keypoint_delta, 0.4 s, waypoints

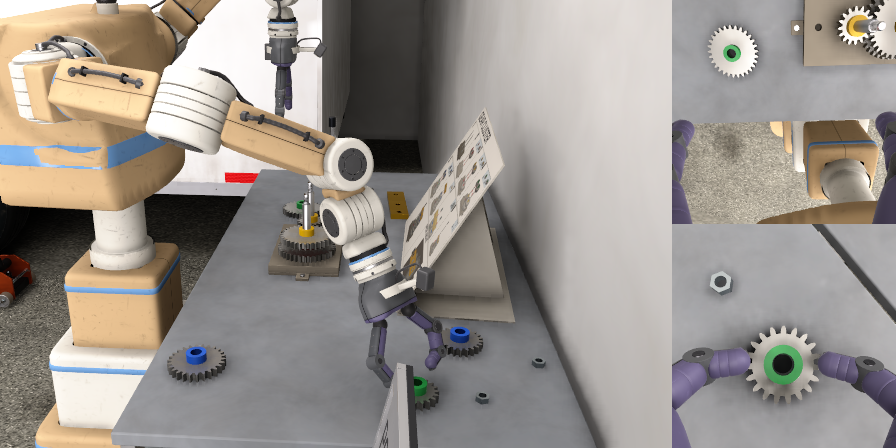R 115 529 802, 39 85 -36, -68 0 -73, 43, tips 0 -30 130, 0 30 131. L -103 308 1435, 0 100 0, -5 0 -100, 126, tips 0 75 146, 0 -74 147. Base. Camera 562, 0 36 93, 100 -1 0

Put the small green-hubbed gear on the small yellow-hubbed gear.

R499510500493499492509499509t500507500i500495500 L500500500500500500500500500 B500500500
